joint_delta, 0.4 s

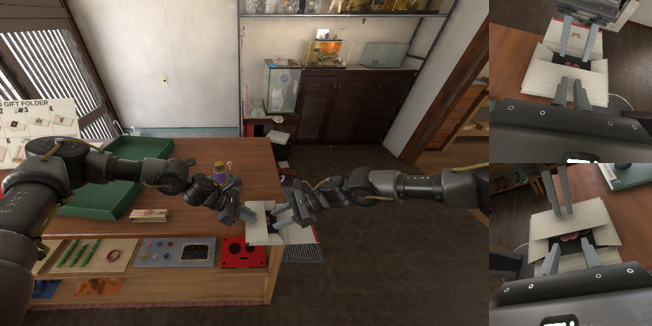R joints 93 26 -125 93 -10 26 -112, 522 -27 20, -14 77 -63, 98 18 0, 40. L joints 86 38 -110 111 -22 -1 -103, 506 52 33, 14 -75 -65, -98 -19 0, 13. Torso joints 645. Base. Camera 133 14 554, 78 13 -62, 17 -99 0

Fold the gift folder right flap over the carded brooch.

R514497493504483495503500 L494507500496506509491500 B500500500
